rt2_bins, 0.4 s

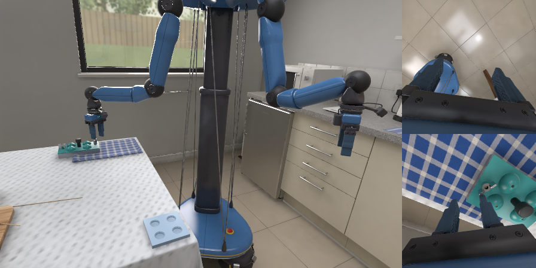R 82 -610 67, 1 0 -100, 93 -36 1, 40. L 421 468 226, 7 4 -100, 94 -35 6, 94. Base. Camera 1206 16 526, -94 -6 -34, -8 100 5

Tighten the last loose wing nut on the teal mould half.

0 138 157 128 129 128 143 146 128 128 128 128 128 128 0 128 128 128
